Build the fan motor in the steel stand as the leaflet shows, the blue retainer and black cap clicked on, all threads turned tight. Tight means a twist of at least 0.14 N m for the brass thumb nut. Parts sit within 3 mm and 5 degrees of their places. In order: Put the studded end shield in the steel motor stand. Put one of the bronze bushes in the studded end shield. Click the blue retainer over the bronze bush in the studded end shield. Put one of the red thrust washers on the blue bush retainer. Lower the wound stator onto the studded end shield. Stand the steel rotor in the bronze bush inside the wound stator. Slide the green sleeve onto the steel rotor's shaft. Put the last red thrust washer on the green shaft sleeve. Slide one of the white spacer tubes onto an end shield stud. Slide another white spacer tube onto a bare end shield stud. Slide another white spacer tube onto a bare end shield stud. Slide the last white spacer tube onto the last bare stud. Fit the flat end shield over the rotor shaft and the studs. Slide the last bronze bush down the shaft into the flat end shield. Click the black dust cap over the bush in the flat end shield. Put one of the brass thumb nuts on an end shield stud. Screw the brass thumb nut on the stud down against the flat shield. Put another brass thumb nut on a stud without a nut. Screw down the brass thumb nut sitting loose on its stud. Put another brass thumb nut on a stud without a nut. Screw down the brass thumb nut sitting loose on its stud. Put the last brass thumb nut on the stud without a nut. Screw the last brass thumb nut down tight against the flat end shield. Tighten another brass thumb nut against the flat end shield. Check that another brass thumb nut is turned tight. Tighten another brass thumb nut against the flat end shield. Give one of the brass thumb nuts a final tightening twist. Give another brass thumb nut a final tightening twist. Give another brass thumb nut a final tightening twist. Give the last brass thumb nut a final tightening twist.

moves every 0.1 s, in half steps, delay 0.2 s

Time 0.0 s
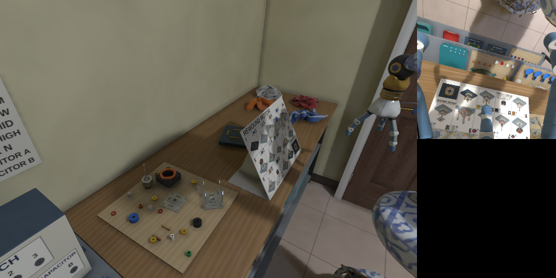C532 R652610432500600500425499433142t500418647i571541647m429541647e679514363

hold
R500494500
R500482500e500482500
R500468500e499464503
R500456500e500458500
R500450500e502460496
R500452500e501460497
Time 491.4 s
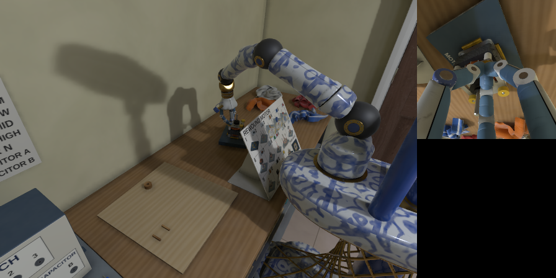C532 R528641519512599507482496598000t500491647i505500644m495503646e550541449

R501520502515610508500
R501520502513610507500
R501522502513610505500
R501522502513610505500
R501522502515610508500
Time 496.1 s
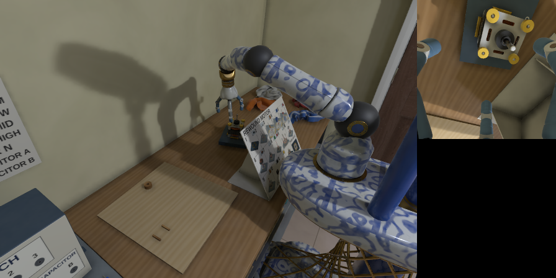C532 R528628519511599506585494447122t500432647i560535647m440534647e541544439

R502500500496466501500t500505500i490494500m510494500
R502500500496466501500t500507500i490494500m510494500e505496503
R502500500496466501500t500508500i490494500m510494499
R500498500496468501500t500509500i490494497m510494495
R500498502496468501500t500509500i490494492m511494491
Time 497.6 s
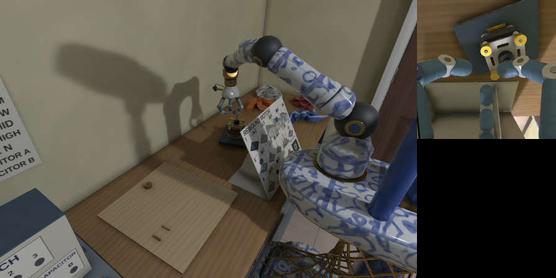C532 R528628519503600502588496547031t500473633i519511633m481511633e548538445

R502500500498468501500t500504499i498499499m502499499
R500500500498468501500t500505497i494497496m506496496
R500498500500468502500t500501500i501500500m500500499e503496503
R500498500500480502500i502501501m498501501
R500500500m497502502
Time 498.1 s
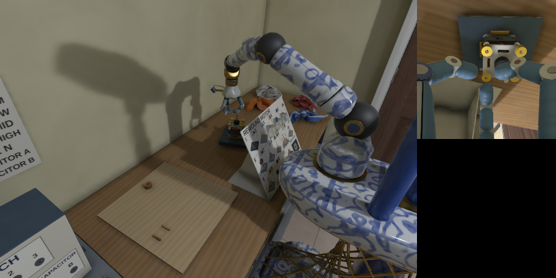C532 R529628519501600500571499570023t500480632i516510632m483510632e551536447

hold
hold
R500512500
R500526500
R500534500
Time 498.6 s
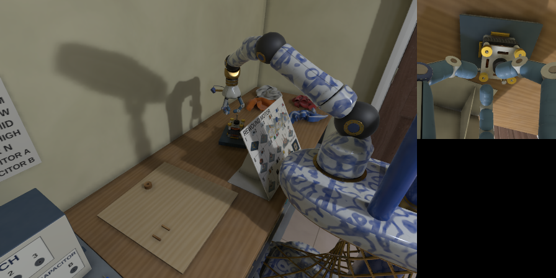C532 R529628519500600500565500576026t500479633i518510632m482511632e551536447

R502534499
R502532500
R500532500
R498530500
R498524500
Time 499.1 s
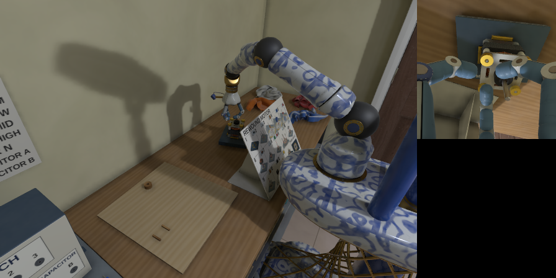C532 R529636519500600500565500576026t500479633i518510632m482511632e550540449

R500512500
hold
hold
R498514500500502500500
R498526500500504500500
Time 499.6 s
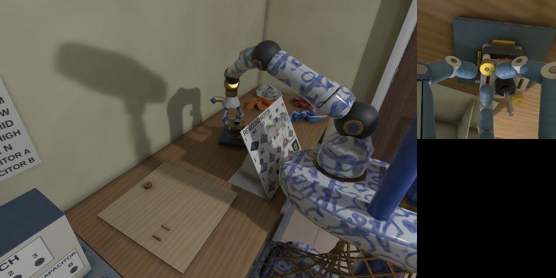C532 R529641519500600500565500576026t500479633i518510632m482511632e549542450

R498520500
R500510500
hold
hold
hold
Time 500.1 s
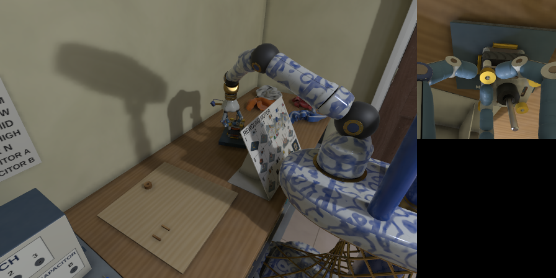C532 R528646519500600500566500575026t500479633i518510632m482511632e549545450

Rt500504500i498499500m502499500
Rt500506500i496498500m504498500
hold
Rt500504500i496498500m504497500
Rt500504500i496498500m504497500
Rt500501500i500499500m500500499
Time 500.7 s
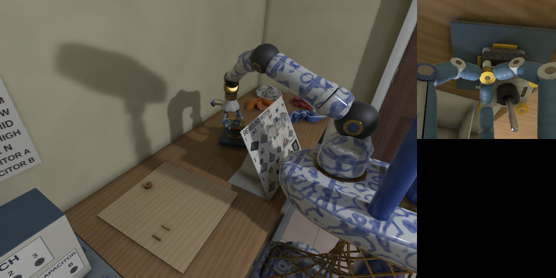C532 R528646519500600500566500575017t500485633i515509632m485509633e549545451

Rt500506495i490494493m510494493
Rt500513489i481489483m519489483
Rt500518485i475486476m525486476
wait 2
R500500500500516500500
R500500500500530500500
R500500500500534500500
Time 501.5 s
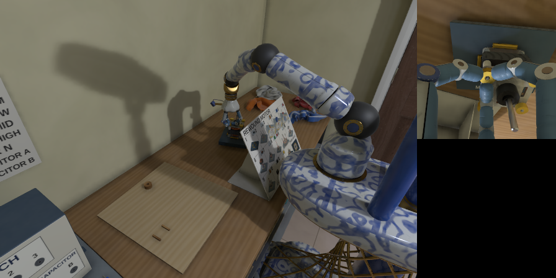C532 R528646519500600500566500575014t500487632i514508632m486508632e549545451

R500500500500532500500
R498500500500522500500i473489475m523485477
R498500500500512500500
R498500500500510500500
R500500500500510500500i471491475m521483477
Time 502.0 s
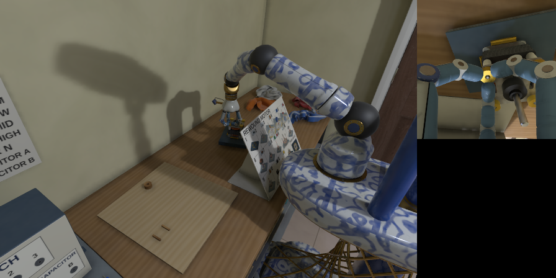C532 R529646519500600500584500554014t500487632i516505632m489510632e548545450

R500500500500508500500
R498500500500508500500
R498500500500510500500
R498500500500510500500
R500500500498510500500i470493474m520481477
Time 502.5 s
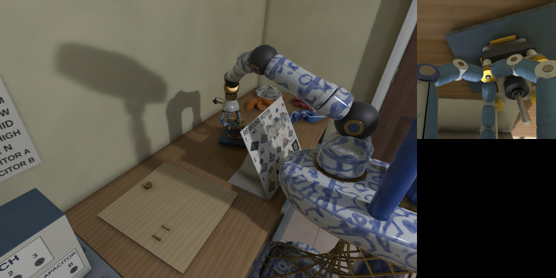C532 R529646519500600501588500548014t500487632i517505633m489510632e547546449

R500500500498510500500
R500500500500510500500
R500500500500510500500
R500500500500510500500i469494474m518479477
R500500500500510500500
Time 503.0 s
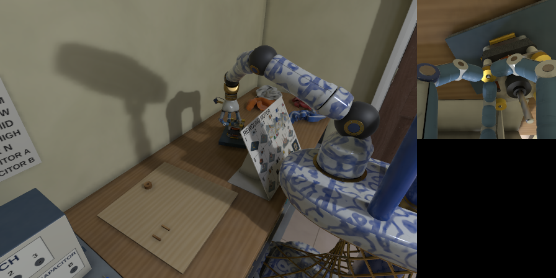C532 R528646519500600500591500541014t500487632i517504633m490511632e547546449

R500500500500510500500i468495474
R500500500500510500500
R500500500500510500500
R500500500500512500500t501518485i467496473m517478477
R500500500500512500500
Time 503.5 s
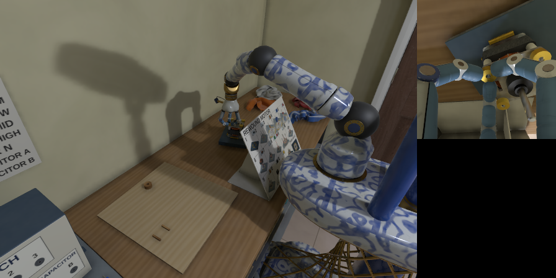C532 R528646519500600500594500534014t500487632i517504633m490511632e547546449

R500500500498510500500
R500500500498510500500
R500500500500510500500
R500500500500510500500t501517485i467497472m517477477
R500500500500512500500
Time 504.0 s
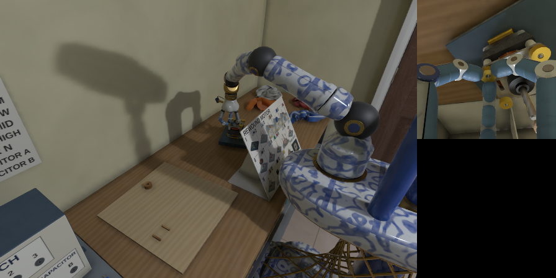C532 R528646519500600500597500526014t500487632i517504633m490510632e546547449

R500500500500512500500
R500500500500510500500
R500500500500510500500t501517485i466498472m517476477
R500500500500512500500e493508496
R500500500500510500500t501517485m516475476
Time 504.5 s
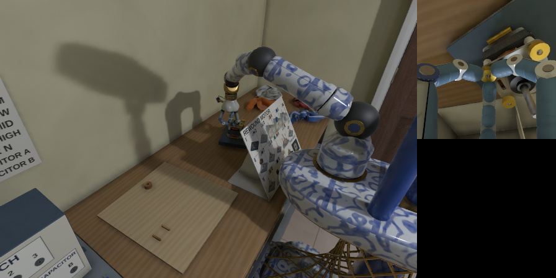C532 R528646519500600500598500519014t500487632i517505633m490510632e546547448

R500502500500510500500t501518485m516476477
hold
Rt501518485m518480479
Rt501518484m518480478
Rt501518484
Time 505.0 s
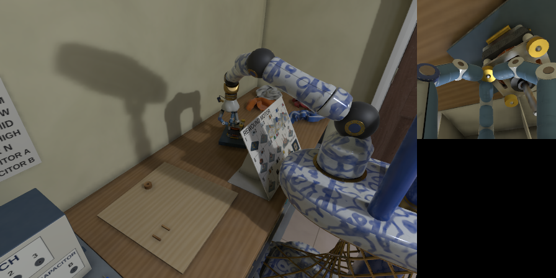C532 R528646519500600500599500513013t500487633i515508633m488507632e545548448

Rt501518485
Rt501518485m518480479
Rt501518485
Rt501518485
Rt501514489i474493479m517487485
Rt500505497i490497495m505494496
Rt500499500i500500501m500500501
R500502500t500499500i501501500m499501500
Rt500498500i502502500m498501500
Rt500497500i502502500m497502500
Rt500493500i504503500m495503500
hold
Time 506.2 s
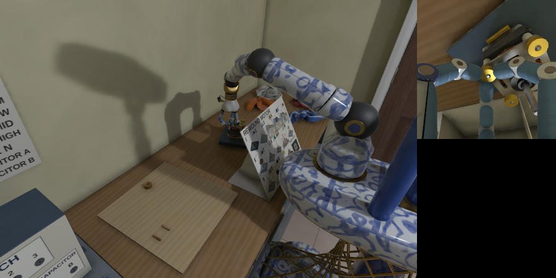C532 R528646519500600500599500512015t500485633i516508633m487507632e545548448

Rt500497500i501501500
hold
Ri499499500m499501501
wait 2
R500482500500496500500
R500466500500490500500
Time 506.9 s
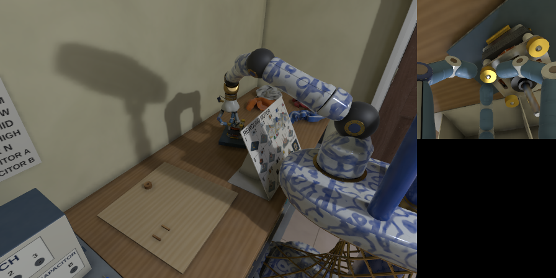C532 R528646519500600500599500512026t500479633i519511633m482510633e545548448

R502462500500480500500
R502468500500472500500
R501470504500468500500
R501470506498466500500
R502470509498466500500
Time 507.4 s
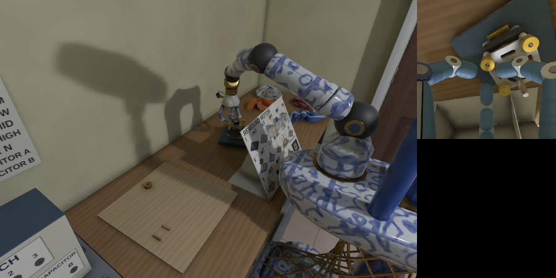C532 R528639520500600500597500523026t500479633i519510633m482511633e547543447

R506472510500466500500
R505474515500466500500
R506478520500466500500
R508486525500466500500
R510492527500466500500
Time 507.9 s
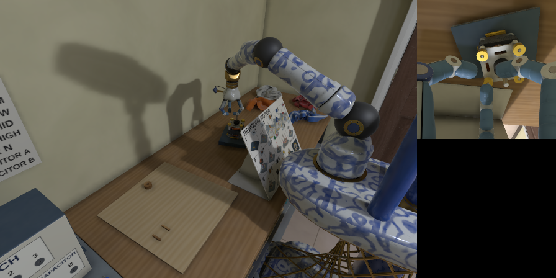C532 R529631522500600500585500553026t500479633i519510633m482511633e550540449

R509498529500466498500
R508504529500468500500
R508512527500468500500
R507520522500466500500
R505524515500466500500
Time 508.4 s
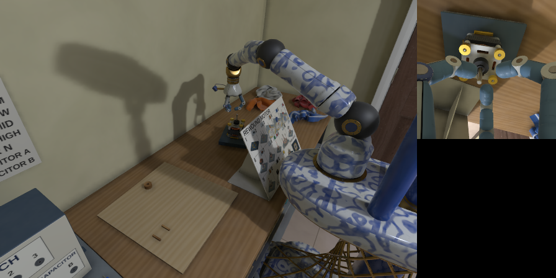C532 R531629529500600500562500578026t500479633i519510633m482511633e555543455

R503528511500466500500
R502528509500466500500
R501530504500468500500
R501530502502474500500
R500526500501484502500
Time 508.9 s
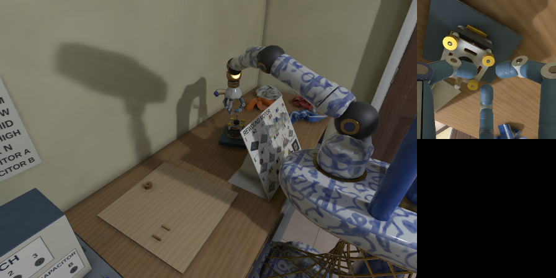C532 R533635534500600500534500594026t500479633i519510633m482511633e557548461

R500516500
R500504500500498500500
hold
hold
R502506500500502500500
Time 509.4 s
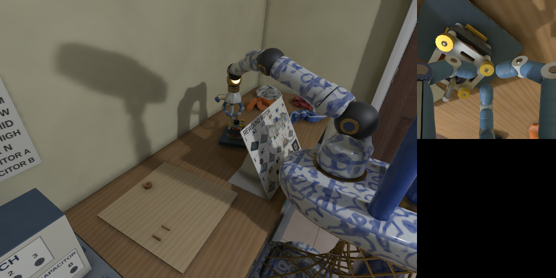C532 R533641534500600500517500599026t500479633i519510633m482511633e557550462

R502514500
R502516499500502500500
R502514499500502500500
R500512500500502500500
R500508500
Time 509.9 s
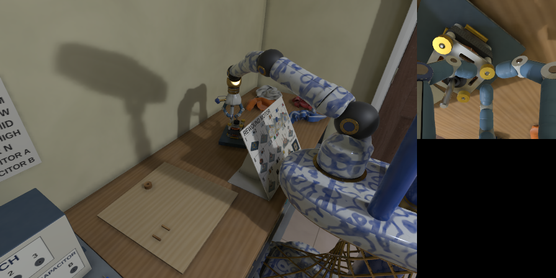C532 R533644534500600500518500598026t500479633i519510633m482511633e557551462

R500504500
hold
hold
Rt500503500i497499500m503498500
Rt500505500i495498500m505497500
Rt500505500i495497500
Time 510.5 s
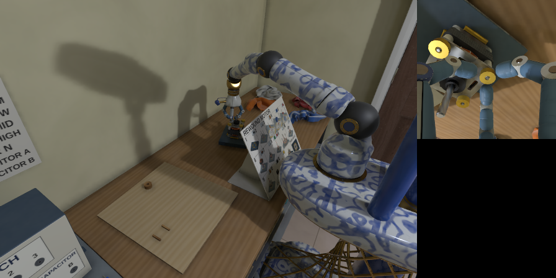C532 R533646534500600500519500598026t500479633i519510633m482511633e557553463

Rt500504500i495497500m505497500
Rt500504500i499500500m500500499
Rt500504500i500500499
Rt500502498i494496496m507496496
Rt500509492i483490487m518490488
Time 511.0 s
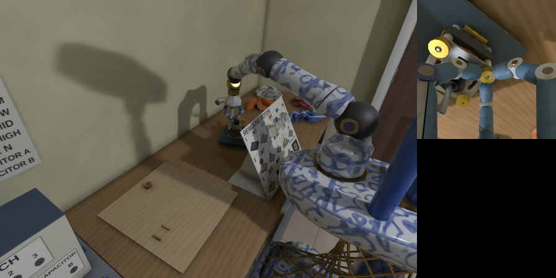C532 R533646534500600500519500598016t500486633i515509634m485508633e557553463

Rt500516486i475486477m525486478
Rt500518485i474485475m526486475
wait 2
R500500500500516500500t500515488i477487480m523488480
R500500500500530500500t500513490i480489483m520490484
R500500500500534500500e490506491
R500500498500530500500
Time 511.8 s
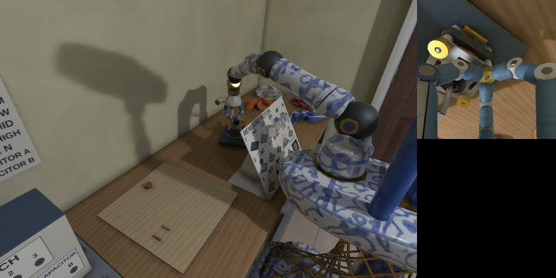C532 R533646534500600500521500598014t500487632i514508633m486507633e557553462

R500500500500522500500t500514489i478489482m521489483
R500500500500514500500t500515488i476487479m523487480
R500500500500510500500i476488480m522488481
R500500500500508500500t500513490i479490483m519489484
R500500500500508500500
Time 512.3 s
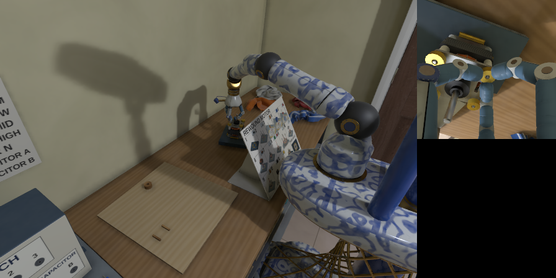C532 R533646534500600500546500589013t500486632i514507633m487508633e555554462

R500500500500508500500
R500500500500508500500
R500500500500506500500
R500500500500508500500
R500500500500508500500
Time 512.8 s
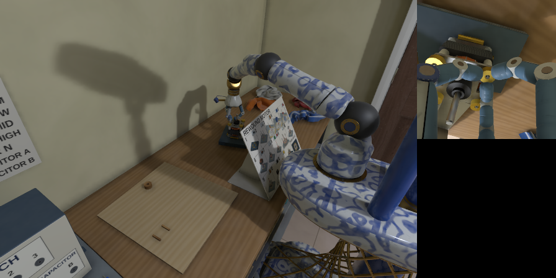C532 R533646534500600500554500584013t500486632i514507633m487508633e555554461

R500500500500508500500
R500500500500508500500
R500500500500508500500
R500500500500508500500
R500500500500508500500
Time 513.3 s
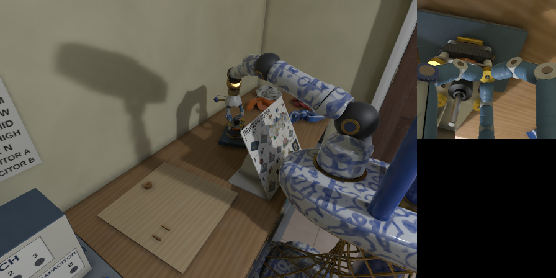C532 R533646534500600500560500580013t500486632i514507633m487508633e555554461

R500500500500508500500
R500500500500508500500
R500500498500508500500
R500500498500508500500
R500500500500508500500
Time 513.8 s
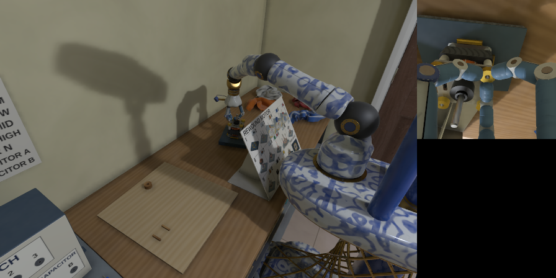C532 R533646534500600500566500575013t500486632i514507633m487508633e554554461

R500500500500508500500t500515488i476490480m521487482
R500500500500508500500i476490481m520488482
R500500500500508500500t500513489i478491483m519489484
R500500498500508500500
R500500498500508500500
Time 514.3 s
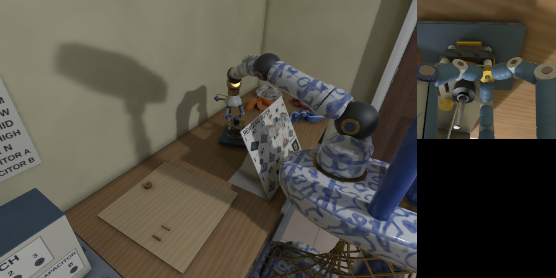C532 R533646534500600500571500570013t500486632i514507633m487508633e554555461

R500500500500508500500t500514489i477491482m520488483
R500500500500508500500t500516487i475489479m522487480
R500500498500508500500t500518485i473488476m524486477
R500500498500508500500t500515488i476490481m521488482
R500500500500508500500i476490480
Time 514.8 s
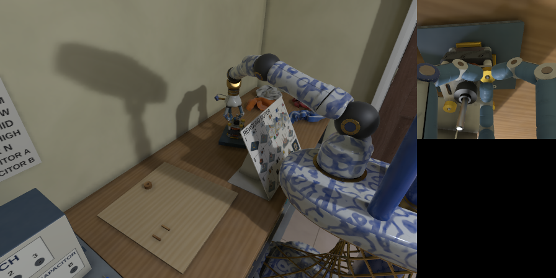C532 R533646534500600500576500565013t500487632i514507633m487508633e554555461

Rt500517486i474489477m523486479
Rt500518484i472488474m525485476
Rt500515487i475490479m522487481
Rt500513489i478491483m519489484
hold
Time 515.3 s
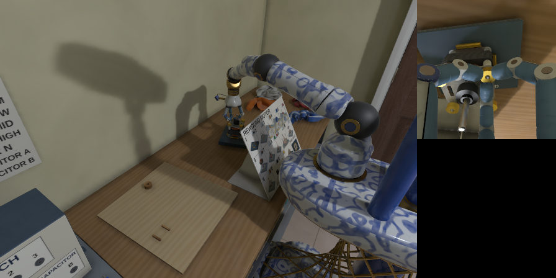C532 R533646534500600500580500560013t500487632i514507633m487508633e554555461

Ri478492483
hold
hold
hold
hold
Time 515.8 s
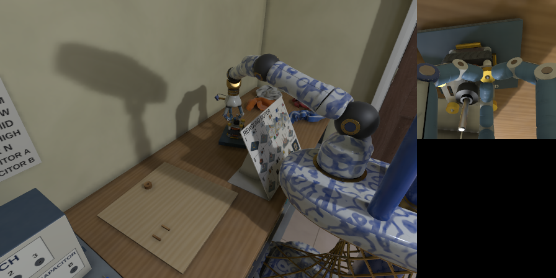C532 R533646534500600500580500560013t500487632i514507633m487508633e554555461

Rt500507495i488496492m510494493
Rt500501500i499500500m501500500
Rt500499500i501500500m499500500
Rt500498500i501501500m498501500
Rt500497500i502501500m498501500
Rt500497500i502501500m498502500
Rt500495500i504503500m496502500
hold
Rt500497500i501501499
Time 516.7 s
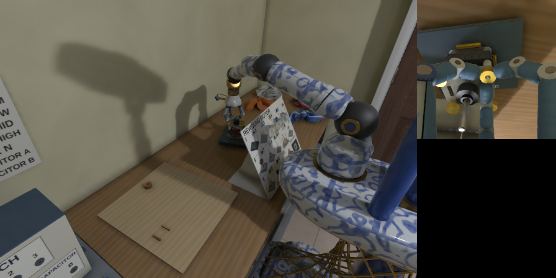C532 R533646534500600500580500560020t500483633i517509633m484509633e554555461

hold
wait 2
R500502500500460500500
R502502500500420500500
R502500499500406500500
R500500498500410500500
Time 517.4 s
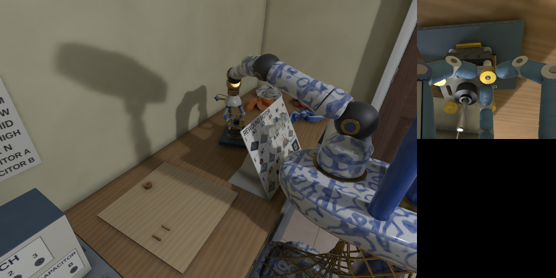C532 R533646534500600500577500564026t500479632i519511632m481511633e554555461

R500498500498446500500
hold
R500500500500498500500
hold
hold
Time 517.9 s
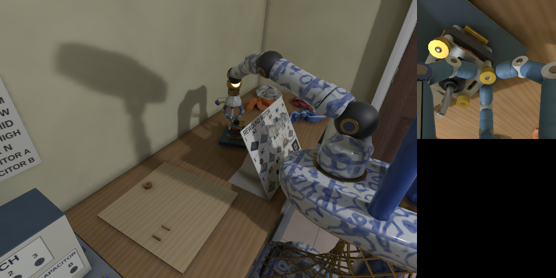C532 R533646534500600500519500598026t500479633i519511632m481510633e557553463

Rt500503500i498499500m503498499
Rt500506500i496498500m505497499
Ri496498500
Rt500504500i496498500m504498500
Rt500504500i496498500m500501500
Rt500501500i500500499m500501500
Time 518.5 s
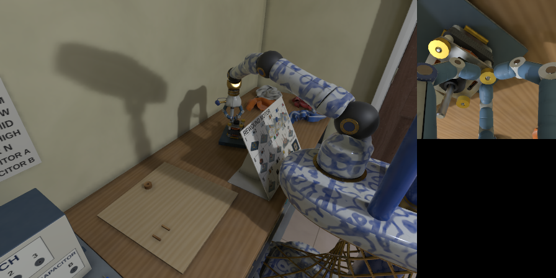C532 R533646534500600500519500598018t500484633i516509633m485508632e557553462

Rt500506496i490494493m510494493
Rt500511490i482490485m519489485
Rt500512490i481489484m519489484
Ri482490485m519490485
hold
hold
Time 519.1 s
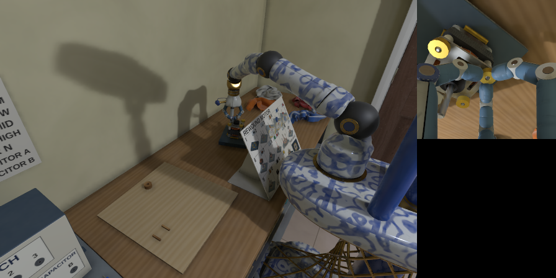C532 R533646534500600500519500598014t500487632i514508632m486507632e557553462

R500500500500520500500
R500500500500538500500
R498500500500546500500
R498500500500548500500t500514489i479489482m520488482
R500500500500550500500t500515488i478489481m521487481
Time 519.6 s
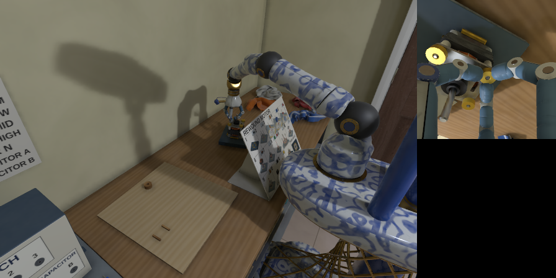C532 R533646534500600500537500593014t500486632i514507632m487508632e556553462

R500500500500550500500t500517486i476488478m523486478
R500500500500548500500i475487477m524486476e489508493
R500500500502542500500
R500500500502526500500
R500500500500508500500t500516487i476488479m522486479
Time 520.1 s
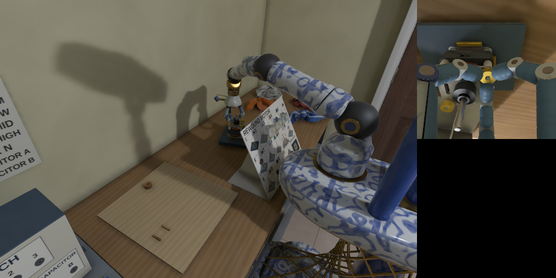C532 R533646534500600500575500566014t500487632i514507632m487508632e554555461

Rt500513490i480490484m519488484
Rt500515488i477489481m521487481
Rt500512491i481491486m517489486
Rt500504497i493497496m507496496
Rt500499500i500500501m499500500
Rt500498500i501501500m499501500
Rt500498500i502501500m498501500
Rt500498500m498501500
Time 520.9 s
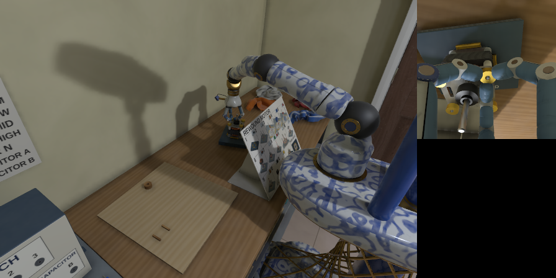C532 R533646534500600500580500560015t500486632i515508633m486508632e554555461

Rt500496500i503502500m496502500
Ri503502500m497502500
Rt500497500
Rt500498500i500501500
R500498500500494500500
R502498500500460500500
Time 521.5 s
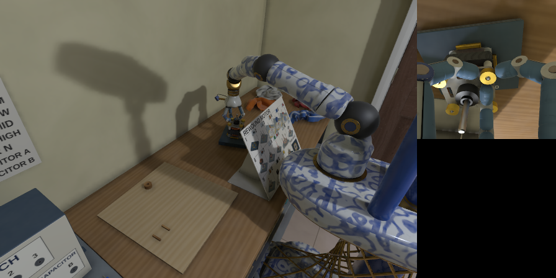C532 R533646534500600500580500560024t500481632i519510632m482510632e554555461

R502500500500424500500
R500500500500408500500
R498498500500412500500
R500498500500446500500
R500500500500482500500
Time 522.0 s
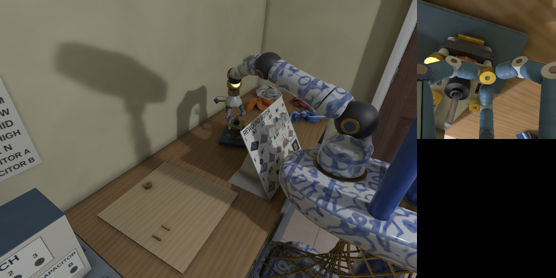C532 R533646534500600500542500591025t500479632i518511632m482511632e555553462

R500500500
hold
Rt500503500i498499500m502499500
Rt500505500i496498500m504498500
Ri496498500
Rt500504500i496498500m504498500
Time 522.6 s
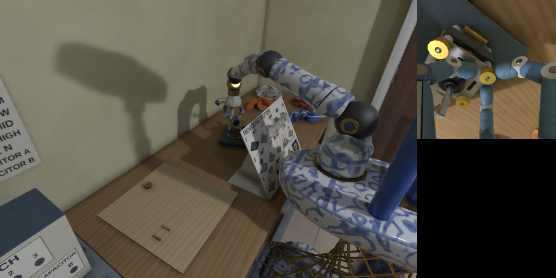C532 R533646534500600500519500598024t500480632i518510632m482510632e557553462

Rt500503500i496498500m504497500
Rt500499500i500499500m500499500
Rt500506496i490494493m510494493
Rt500513490i481489483m519489483
Rt500518486i476486476m524486476
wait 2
R500500498500520500500
R500500498500540500500
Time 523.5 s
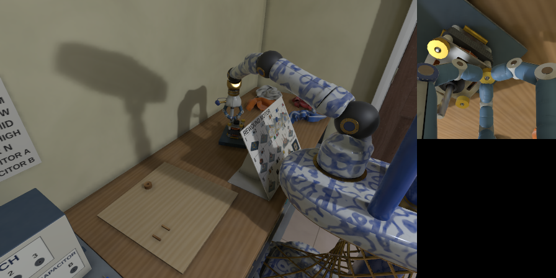C532 R533646534500600500519500598014t500486631i513508632m486508632e557553462

R500500498500546500500
R500500498500548500500
R500500498500550500500
R500500498500550500500
R500500500500548500500
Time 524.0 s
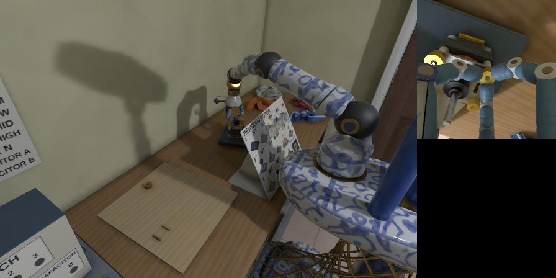C532 R533646534500600500550500587014t500486631i514507632m487508632e555553462

R500500500500544500500i474488476
R500500500500528500500
hold
hold
Rt500513490i478491483m517488483
